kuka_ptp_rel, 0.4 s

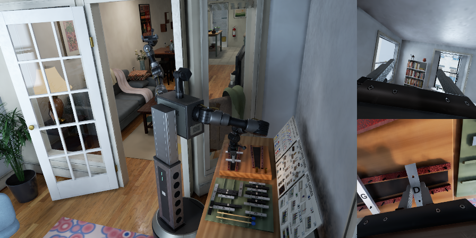R joints 73 55 -112 134 -69 -32 39, 315 -327 86, 0 0 -100, -81 -59 0, 21. L joints 125 50 -5 55 -58 81 140, 175 491 1028, -63 -71 33, -75 66 -3, 110. Torso joints 804. Base. Camera -1086 -1409 1241, 57 71 -40, 76 -64 -6

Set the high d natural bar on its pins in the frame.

R: PTP_REL {A1 -1.36, A2 -0.75, A3 -0.13, A4 -1.70, A5 0.67, A6 -1.02, A7 -0.94}
R: GRIP(12.0)
L: PTP_REL {A1 -0.01, A2 0.06, A3 -0.09, A4 -0.07, A5 0.06, A6 0.11, A7 0.01}
